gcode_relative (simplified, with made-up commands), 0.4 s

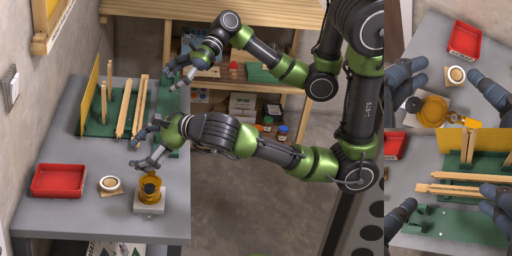R 518 -101 190, 72 27 -64, 35 -94 0, 75, tips 0 -46 146, 12 46 147, -12 46 147. L 531 254 175, 76 13 -64, 37 -90 25, 47, tips 0 32 146, 12 -32 147, -12 -32 147. Base. Camera 301 1189 920, 9 -82 -57, -98 -16 8

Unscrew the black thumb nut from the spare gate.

T1 G91 G1 X0.0 Y0.0 Z0.0 A0.0 B0.0 C0.0 S75.3
T2 G91 G1 X-12.3 Y4.1 Z-16.0 A-1.4 B15.7 C-4.3 S22.3
T2 M100 (thumb) 0.0 -17.0 -5.5
T2 M100 (index) 0.0 13.0 -3.2
T2 M100 (middle) 0.0 13.0 -3.2
